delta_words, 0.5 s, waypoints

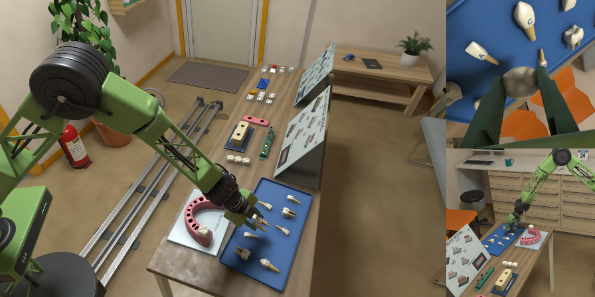R 123 838 532, 55 83 3, 55 -39 73, 37. Base. Camera 913, 0 68 74, 100 0 0

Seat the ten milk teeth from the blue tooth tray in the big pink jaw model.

R left 56 up 23 away 53 tipaway 27 cw 15 tipleft 15 close 36 B500500500
